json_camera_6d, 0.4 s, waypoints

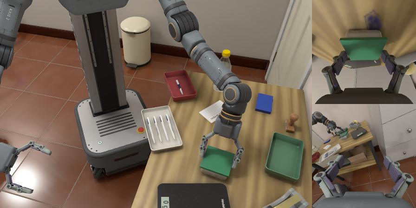R -339 202 823, 93 36 2, -33 88 -33, 106. L 202 183 909, -19 93 31, 91 28 -29, 93. Camera 1435, -1 -71 -70
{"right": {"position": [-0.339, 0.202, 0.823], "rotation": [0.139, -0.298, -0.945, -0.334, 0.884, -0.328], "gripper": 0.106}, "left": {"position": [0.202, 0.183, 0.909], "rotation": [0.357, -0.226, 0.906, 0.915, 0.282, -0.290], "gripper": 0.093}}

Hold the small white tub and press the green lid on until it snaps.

{"right": {"position": [-0.339, 0.202, 0.823], "rotation": [0.139, -0.299, -0.944, -0.334, 0.883, -0.329], "gripper": 0.106}, "left": {"position": [0.202, 0.184, 0.911], "rotation": [0.360, -0.238, 0.902, 0.915, 0.281, -0.291], "gripper": 0.106}}
